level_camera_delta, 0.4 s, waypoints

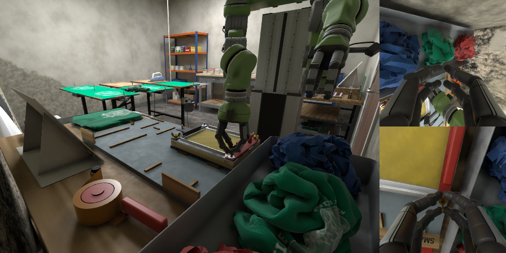R 131 258 525, 0 100 0, 88 0 -47, 0, tips 18 -6 146, 18 8 146, -18 6 146, -18 -8 146. L 311 72 447, -42 76 -49, -51 -64 -57, 3, tips 18 10 147, 18 -9 147, -18 -10 147, -18 9 147. Base. Camera 356, 0 33 94, 100 1 0

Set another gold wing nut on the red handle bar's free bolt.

R500505501500500500501t500513493i500481490m500481489r500518490 L500500500500500500501t500501500i500500500m500500500r500501500 B500500500
